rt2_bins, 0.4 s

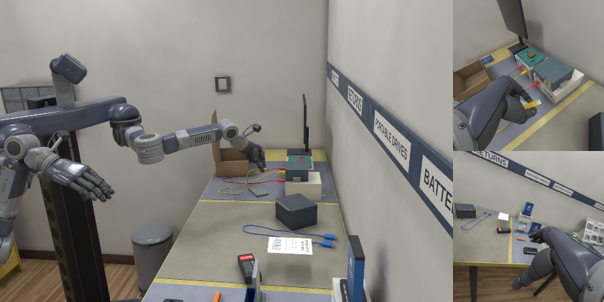R 465 -163 260, 24 38 -89, 94 13 31, 96, tips 15 -12 123, 21 106 124, 4 106 125, -13 107 122, -28 104 102. L 547 515 143, 39 11 -92, 29 -96 1, 4, tips 17 -32 125, 16 -57 126, 7 -45 63, -10 -43 56, -22 -42 51. Base. Camera 1359 -616 656, -63 71 -30, 76 65 -6

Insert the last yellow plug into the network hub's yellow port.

0 128 128 128 128 128 128 0 128 128 128 128 128 128 128 128 128 128 128 128 128 128 128 110 152 117 128 128 180 255 128 128 128 128 128 128 128 128 128 128 128 128 128 128 128 128 128 128
